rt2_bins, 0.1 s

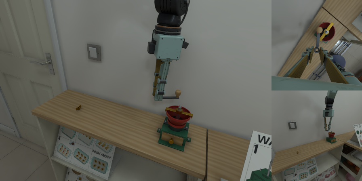R 746 -237 1070, 0 2 -100, -88 -47 -1, 27. Camera 176 -356 1395, 82 31 -49, 38 -92 5

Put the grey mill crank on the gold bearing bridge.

0 130 109 134 129 127 103 236
